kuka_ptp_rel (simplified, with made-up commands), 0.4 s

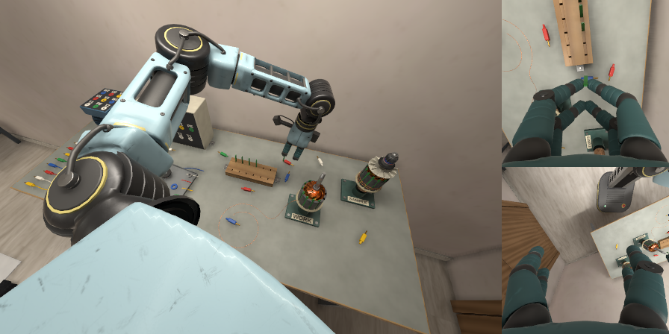R joints 24 145 4 91 -33 115 94, 273 -387 589, 0 0 -100, 0 100 0, 112, tips 19 -66 131, 19 66 131, -19 66 131, -19 -66 131. L joints 102 40 -116 93 -85 78 68, 497 221 164, -3 13 -99, 95 30 1, 2, tips 18 9 130, 19 -9 131, -19 -6 131, -19 6 131. Torso joints 774. Base. Head 42 54. Camera 107 49 645, 43 39 -81, 67 -74 0

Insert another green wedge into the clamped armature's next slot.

R: PTP_REL {A1 -0.03, A2 0.15, A3 0.15, A4 -0.33, A5 0.11, A6 0.28, A7 -0.06}
L: PTP_REL {A1 4.16, A2 -14.79, A3 4.59, A4 -8.92, A5 6.55, A6 6.08, A7 -4.43}
L: GRIP(0.0)
SET_torso({t1 -1.7})
